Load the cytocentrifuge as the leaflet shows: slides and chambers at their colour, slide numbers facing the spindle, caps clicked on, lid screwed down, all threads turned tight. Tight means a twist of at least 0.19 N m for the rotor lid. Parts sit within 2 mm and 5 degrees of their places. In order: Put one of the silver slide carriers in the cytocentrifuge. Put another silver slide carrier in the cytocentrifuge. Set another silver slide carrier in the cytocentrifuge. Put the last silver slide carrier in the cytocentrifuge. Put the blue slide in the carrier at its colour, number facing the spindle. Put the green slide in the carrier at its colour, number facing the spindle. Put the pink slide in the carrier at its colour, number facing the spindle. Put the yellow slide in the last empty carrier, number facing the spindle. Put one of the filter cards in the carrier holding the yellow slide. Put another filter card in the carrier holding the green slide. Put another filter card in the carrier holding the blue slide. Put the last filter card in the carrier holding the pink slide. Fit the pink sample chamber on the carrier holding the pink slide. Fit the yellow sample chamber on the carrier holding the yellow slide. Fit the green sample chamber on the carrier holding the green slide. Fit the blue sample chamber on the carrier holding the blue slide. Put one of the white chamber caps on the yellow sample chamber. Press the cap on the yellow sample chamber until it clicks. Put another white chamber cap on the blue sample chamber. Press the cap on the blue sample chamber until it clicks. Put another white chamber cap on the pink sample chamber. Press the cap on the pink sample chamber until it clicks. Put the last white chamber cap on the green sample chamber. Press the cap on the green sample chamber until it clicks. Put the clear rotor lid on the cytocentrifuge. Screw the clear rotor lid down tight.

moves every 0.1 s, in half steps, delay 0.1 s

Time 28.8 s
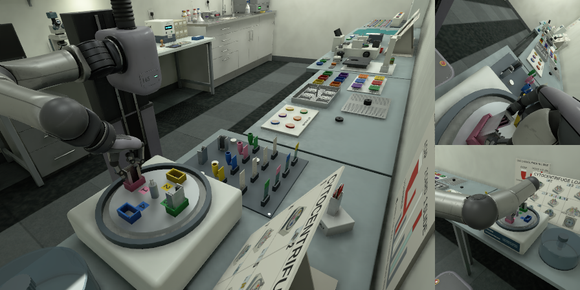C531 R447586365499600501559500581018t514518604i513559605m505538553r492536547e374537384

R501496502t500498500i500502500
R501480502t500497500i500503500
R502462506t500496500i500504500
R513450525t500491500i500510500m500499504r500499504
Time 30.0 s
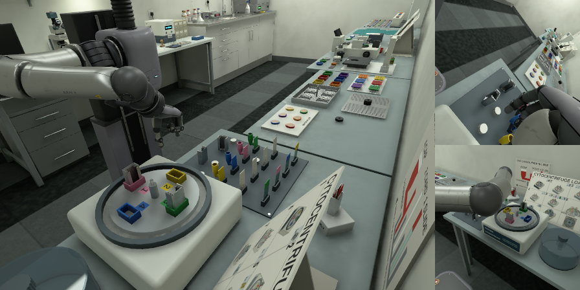C531 R466583397499600500552501585034t512507604i513571605m505537562r492534555e383532381

R574570620499492498500
R566574610499492498500
R558574594
R539568567501496497500
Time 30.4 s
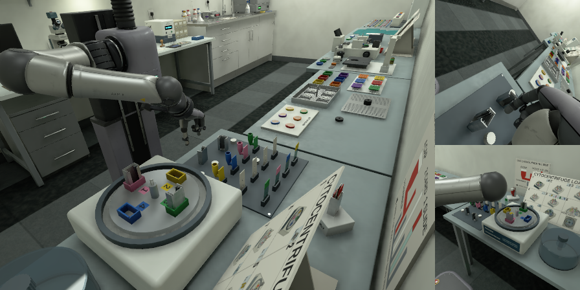C531 R479595417499600499548501588034t512507604i513571605m505537562r492534556e399530379

R522558537
R508538516
hold
hold
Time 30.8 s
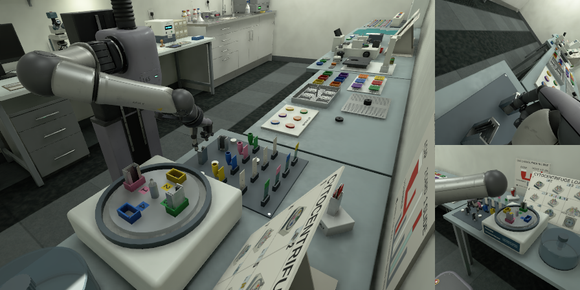C531 R483604423500600500547500588034t512507604i513571605m505537562r492534556e410532379

R501500502
hold
hold
hold
R500500500
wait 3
R500512500t500505500i500495500
R500526500500498500500t500506500e501520497
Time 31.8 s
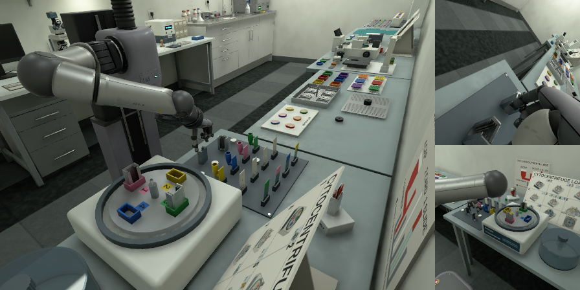C531 R483604423500600500547500588034t512507604i513571605m505537562r492534556e410532379

R501536502i500495500
R501534502t500504500i500495500
R501524502t500504500i500495500
Ri500495500
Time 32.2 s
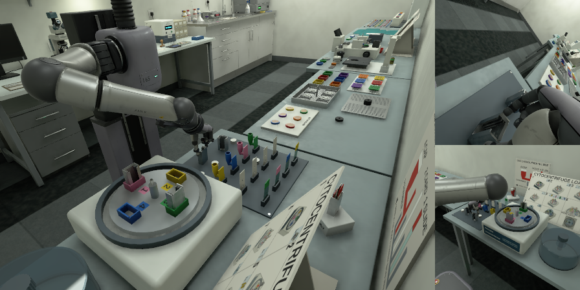C531 R483609423500600500546500589025t512513604i513566605m505537562r492534556e411535379

Rt500504500i500495500
Rt500504500i500495500
Rt500504500i500495500
Rt500503500
